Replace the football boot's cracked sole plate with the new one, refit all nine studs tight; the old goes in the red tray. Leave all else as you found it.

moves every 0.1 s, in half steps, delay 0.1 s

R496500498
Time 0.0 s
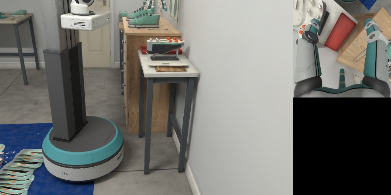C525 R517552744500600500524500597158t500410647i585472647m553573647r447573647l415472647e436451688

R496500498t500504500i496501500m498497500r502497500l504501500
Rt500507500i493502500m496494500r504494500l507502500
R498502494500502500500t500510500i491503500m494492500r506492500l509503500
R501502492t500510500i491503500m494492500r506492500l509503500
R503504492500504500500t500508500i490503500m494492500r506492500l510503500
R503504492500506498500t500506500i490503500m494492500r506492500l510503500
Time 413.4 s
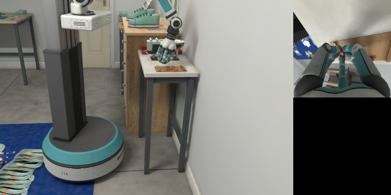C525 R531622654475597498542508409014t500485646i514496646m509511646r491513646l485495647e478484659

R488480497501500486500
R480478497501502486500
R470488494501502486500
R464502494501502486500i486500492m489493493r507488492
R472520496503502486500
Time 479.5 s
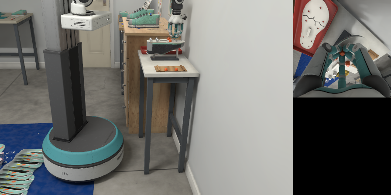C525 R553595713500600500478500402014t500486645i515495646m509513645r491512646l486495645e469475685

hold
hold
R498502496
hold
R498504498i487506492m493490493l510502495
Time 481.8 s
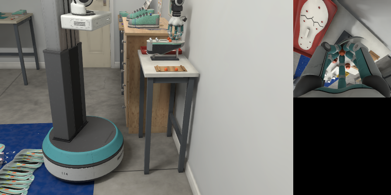C525 R553597712500600500478500402021t500482646i519494646m511515645r489515646l483494646e470476686

Rt500498500r499502500l498500500
Rt500498500i501499500m501501501
Rt500498500l498500500
R498498498i501499501m501502501r499501501l498499501
R498494498t500499501
R496492498t500500501i500500501m500500501r501500501l500500501
R496490498t500504500i496502500m498497500r503496500l504501500
R496490498t500505500i495502500m497496500r504495500
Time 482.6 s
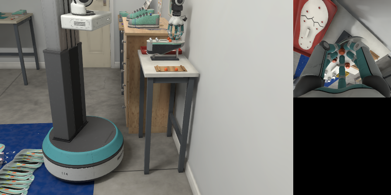C525 R553596712500600500478500402026t500479647i520493647m512517647r488517647l480493647e470475685

Rt500505500i494502500m497496500r504495500l505502500
R496498498t500505500i494502499m497496500r503496499l504502500
R496498498m497496500l505502500
Rt500505497i492503495m495493496r505492495l508502496
R496504500t500501500i499500500m499499500r500499500l501500500
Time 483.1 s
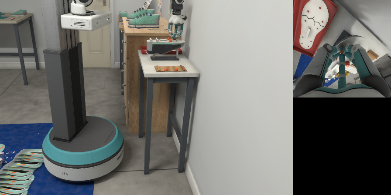C525 R553595712500600500478500402012t500487647i513496646m509512647r492511647l486496647e469475685

R496510500t500502499i498501499m498498499r501498499l503501499
R496514498t500505497i493502496m496494496r504495496l507503496
R496518498t500509495i488504493m492489493r508490493l513504493
R496520498m493490493l512504493
R496522498i487504492m492490492r509489492l513504492
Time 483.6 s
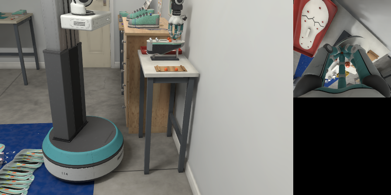C525 R553595712501600500478500402007t500488645i511497645m507509646r493510646l489496646e470475685

R496522498t500509495m492489492r508489492
hold
hold
R496518498t500504498i494502497m496495497r504494497l507502497
R496510498t500499500i500500501m500499500r501500500l501500500
R496500498i501500500m501500500r500501500l499500500
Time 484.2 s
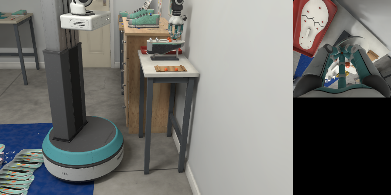C525 R553596712500600500478500402008t500488646i511497645m506509646r493510646l488496646e470476686

R494486494m501501500r499501500
R491472479t500499500i501500500r499501500l499500500
R485464459t500498500i502499500m501502500r499502500l498499500
R477476430500498500500t500494500i506498500m503505500r497504500l495498500
R474492406500496500500t500495501i506498501m504505501r497504501
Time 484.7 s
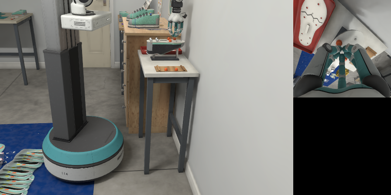C525 R552590706500600500479500402012t500486646i513496646m508511646r491512646l486496646e467472683

R471500392500496500500t500496501l496499501
R470502386500496500500r499502501
R468512385
R470524388498496500500
R471538394
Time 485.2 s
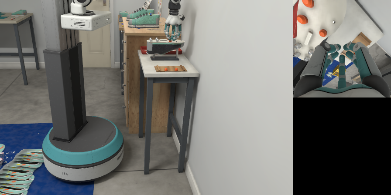C525 R544591677500600501482501402022t500481647i518494647m511516647r489515647l482494647e463464670

R471550398500496500500
R471560400500496500500
R473560402498496500500
R474556410498496500500
R477548422
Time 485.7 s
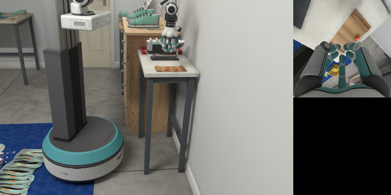C525 R538606649500600500486500401023t500481647i518494647m511516647r489515647l482494647e466468658

R484534445500498500500
R488520465
R493510483
hold
hold
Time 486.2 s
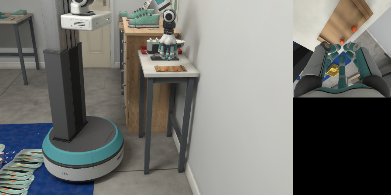C525 R535612639500600500487500401023t500481647i518494647m511516647r489515647l482494647e468472651

R498514500
R498530500
R498552500
R496564500
R496560500
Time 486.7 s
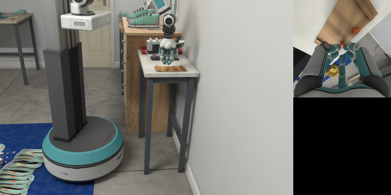C525 R535620639500600500487500401023t500481647i518494647m511516647r489515647l482494647e471476650

R498544500
R496530498
R496520498
hold
hold
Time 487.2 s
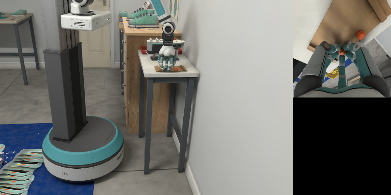C525 R535629639500600500487500401022t500481647i518494647m511516647r489515647l482494647e476483649

Rt500502500i498500500m499499500r501499500l502500500
R498504500t500505500i495501500m497496500r503496500l505501500
Rt500502500i499500500m499499500r501499500l501500500
Rt500504498i494502497m496494497r504494497l507502497
Rt500507495i489504493m493490493r507490493l512504493
Rt500510494i486505491m491488491r509488491l515505491
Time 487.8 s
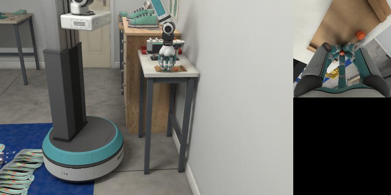C525 R535630639500600500487500401016t500484646i516495646m510513646r491513646l485495646e476483649

Ri487504492r508489492
Rt500508496m491490493
R498502498l513504493
hold
Ri487503493
hold
R498498498
R498494498
R498490498
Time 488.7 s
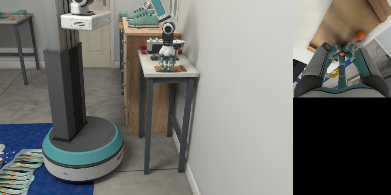C525 R535630639500600500487500401014t500485645i515495645m509512645r491512645l485495646e476483649

R496482498
R496470500
R498458502
R503446512
R508438527500502500500
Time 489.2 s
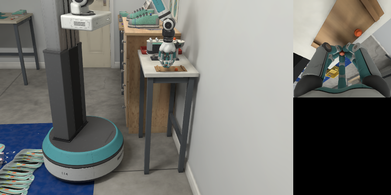C525 R535623639500600500487500401014t500485645i515495645m509512645r491512645l485495646e473478650

R513438545500506500500
R520440562500508500500
R525438576500510502500
R526434584500512500500i487502493m491491493r508491493l513505492
R528434586502512500500
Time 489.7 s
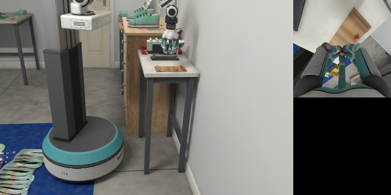C525 R540606653500600499481499402014t500485645i515495645m509512645r491512645l485495646e467469659

R528436586502510500500
R530446590502510500500
R531460594500510500500
R530478588500510500500
R526494580502508500500
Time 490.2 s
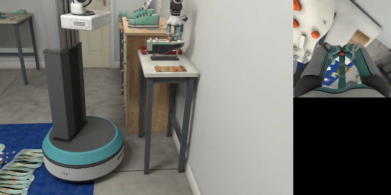C525 R549590679500600499471499404014t500485645i515495645m509512645r491512645l485495646e465466670

R519502566502506500500
R514506551500506498500
R510516533500504498500
R505526518
R502526506
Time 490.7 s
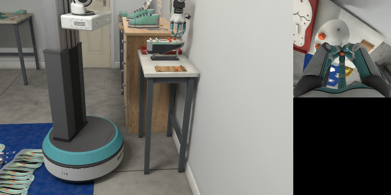C525 R554591696500600499465499406014t500485645i515495645m509512645r491512645l485495646e468471678

R498518500
R496510498
hold
R496500498
hold
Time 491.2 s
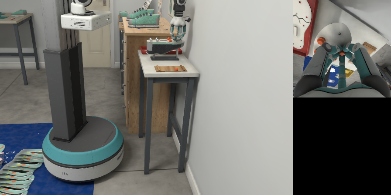C525 R555595697500600499465500406014t500485645i515495645m509512645r491512645l485495646e470474678

hold
R496502498
hold
R496504498
R496506498
R496506498
R498506498m490491493l514505491
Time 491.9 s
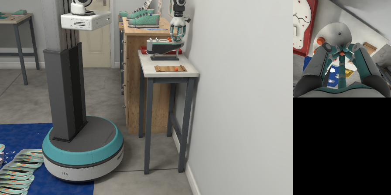C525 R555596696500600500466500406014t500485645i515495645m509512645r491512645l485495646e470474678

hold
R496502498
hold
hold
R496504498t500511494i484504491m488488491r510487491l517506489
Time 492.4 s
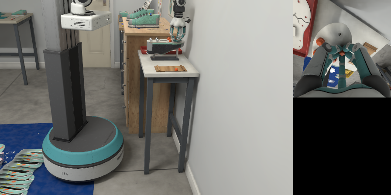C525 R555596696500600500466500406014t500485645i515495645m509512645r491512645l486495645e471474678

R496506498
Rt500504498i495501497m496496497r503496497l506502497
Rt500499500i501500500m500501500r500501500l499500500
Rm501501500r500501500
Rt500499500i501500500r500501500l499500500
Rt500499500i501499500m500501500r500501500
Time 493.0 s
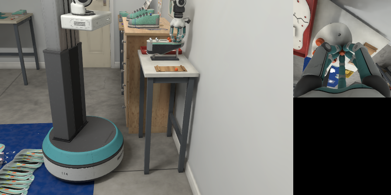C525 R555597696500600500466500406018t500483646i517494646m510514646r490513646l484494646e471475678

Rt500497500i502499500m501502500r498502500l498499500
Rm501503499l497499499
Rm501502500
Rt500498500i502500500m501502500r499502500l498500500
Rm501501501l498500501
Ri502500501m501501501r499502501
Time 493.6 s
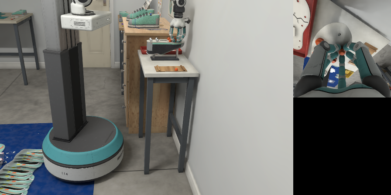C525 R555597696500600499466500406024t500480646i519494646m512516646r488516646l481494645e471475678

R498498500t500499501m501501501
R498494500
R496492498t500501501i499500500m499499500r501499500l500500501
R496490498t500504500i495501500m497496500r503496500l504501501
R496490498t500506500
Rt500506500i495502500m497496500r503496500l505502500
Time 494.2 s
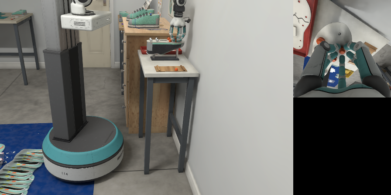C525 R555595696500600499466500406022t500481647i518494647m511515647r489515647l481494647e470474678

R498496498t500505500i495502500m497495500r503496500l506502500
Rt500507496i489504494m493491494r507491494l511504494
Rt500502500i498501500m499499500r501499500l502500500
R496504498i500500501m500500501r500500501l500500501
R496510498t500502499i497501499m498498499r502498499l503501499
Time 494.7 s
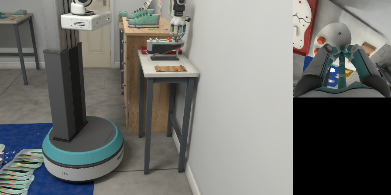C525 R555595696500600500466500406008t500488646i511496645m507510645r493510645l489496645e470473678

R496514498t500504497i493502496m496494496r504494496l507502496
R496516498t500504497
R496520498
R496522498i495502497r503496497
R496522498
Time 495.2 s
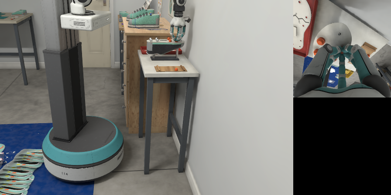C525 R555596697501600500466500406008t500488646i511496646m507510646r493510646l488496646e471474678

hold
Rr504495497
hold
Rt500503499i496501498m498496498r503496498l505501498
R496516498t500501499i499500499m499499499r501499499l502500499
R496510498t500499500i501500500m500501500r500501500l499500500
R496500498r499501500
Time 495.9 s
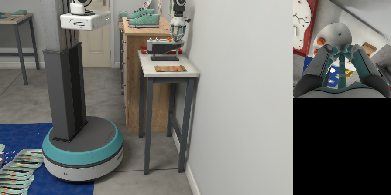C525 R555596697500600500466500406009t500488645i512496645m507510645r493510645l488497645e471475678

R494488494t500499500i501500500m501501500l499499500
R493472481500498500500t500499500r499501500l499499500
R492462465502494500500t500497500i503499500m502502500r498502500l497499500
R492476439502488500500t500495501i505498501m503504501r498504501l496499501
R492494415500482500500t500495501i505498501m503504501r498504501l496499501
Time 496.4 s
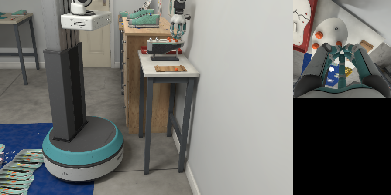C525 R555590691500600500469500405014t500485646i514496645m508512645r491512646l485495645e468471676

R491512399500478500500r498503501l497499501
R491524395500476500500t500498500i502499500m502502500
R489540397498476500500m501501500
R489552401498476500500
R491560405500476500500
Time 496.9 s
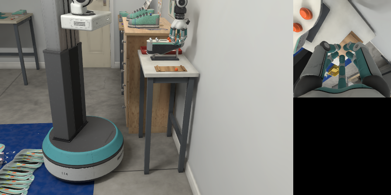C525 R553596665500600500490500401023t500480646i518494646m511516646r489516647l482494646e469471665

R492560409500478498500
R492554417500480498500
R491546429500482500500
R494532449498486500500
R494520470498492500500
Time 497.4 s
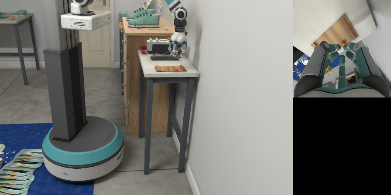C525 R551611642500600500510500400023t500480646i518494646m511516646r489516647l482494646e475480652

R495508486
hold
R498500500
hold
hold
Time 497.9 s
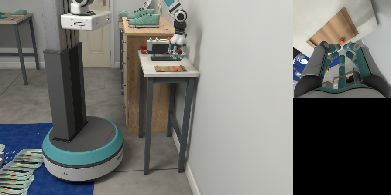C525 R551612640500600500511500401023t500480646i518494646m511516646r489516647l482494646e475480652

hold
R498514498
R498530500
R496552500
R496566500
R496560500
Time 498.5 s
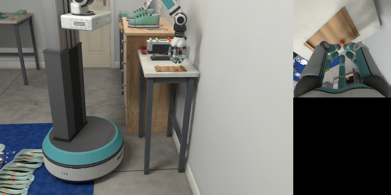C525 R551618640500600500511500401023t500480646i518494646m511516646r489516647l482494646e478484651

R498544500
R498528498
R496520498
hold
hold
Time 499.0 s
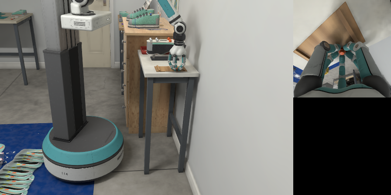C525 R551629640500600500511500401023t500480646i518494646m511516646r489516647l482494646e481492651

Rt500501500i499500500m500499500r501499500l501500500
R498504500t500504500i496501500m498497500r503496500l504501500
hold
Rt500504500i496501500m498497500
Rt500501499i497501498m498497498r502497498l503501498
Rt500505497i492503495m495493495r505493495l509503495
Rt500509494i487505491m492489491r509488491l514505491
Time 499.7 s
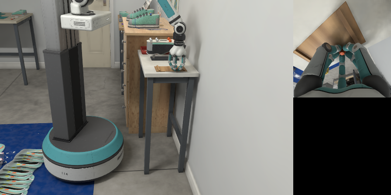C525 R551629640500600500511500401017t500484647i516495647m510514647r490513647l484495647e481492651

R496504498m492490492r508489492
Ri488504493m492491493l513504492
Rt500507496
Ri488503493
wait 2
R498498498
